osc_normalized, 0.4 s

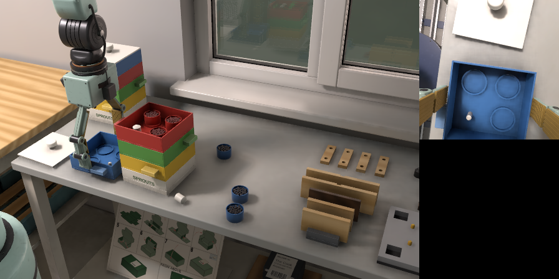R 522 57 41, 0 0 -100, 100 3 0, 150. Base. Camera -321 -714 739, 76 39 -52, 44 -90 -3

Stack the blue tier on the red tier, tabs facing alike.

[-0.001, 0.000, -0.002, 0.000, 0.005, 0.000, -0.54, 0.000, 0.000, 0.000]
